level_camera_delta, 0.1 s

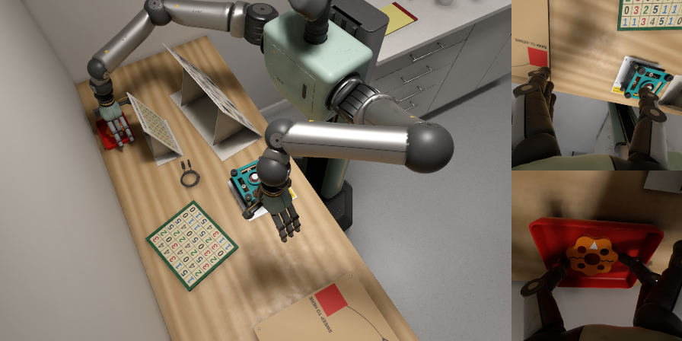R -610 1200 928, -11 99 -9, 61 -1 -79, 74, tips 0 -51 145, 23 103 128, 0 41 146, -23 104 128. L 12 945 431, 0 100 0, -61 0 79, 126, tips 0 76 145, 23 -74 147, 0 -74 147, -23 -74 147. Base. Camera 1222, -3 86 51, 100 4 0

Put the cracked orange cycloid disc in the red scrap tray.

R500500500500500500514t500496500i500500500m500510500r500500500 L500500500500500500500 B500500500
